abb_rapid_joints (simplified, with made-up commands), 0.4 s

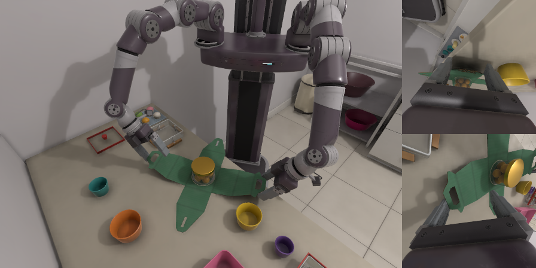R joints 26 75 8 66 39 51 -52, 513 -287 75, 5 52 -85, 6 85 52, 94. L joints 6 70 35 39 43 51 -133, 531 118 37, -4 -54 -84, 100 -7 0, 76. Torso joints 825. Base. Camera 1015 53 666, -72 -23 -65, -27 96 -4
T_ROB_R: MoveAbsJ [25.9,74.5,7.7,65.6,38.9,51.4,-51.7], v10, fine, tool0;
T_ROB_R: g_MoveTo 94.0;
T_ROB_L: MoveAbsJ [6.0,70.4,35.1,38.9,43.5,50.9,-132.8], v10, fine, tool0;
T_ROB_L: g_MoveTo 75.6;
Set_torso [825.1];
Set_base [0.0,0.0,0.0];

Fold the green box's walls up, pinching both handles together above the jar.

T_ROB_R: MoveAbsJ [25.7,72.5,8.1,67.3,39.4,51.7,-51.8], v30, fine, tool0;
T_ROB_L: MoveAbsJ [6.5,69.2,35.8,39.3,45.6,52.7,-134.6], v30, fine, tool0;
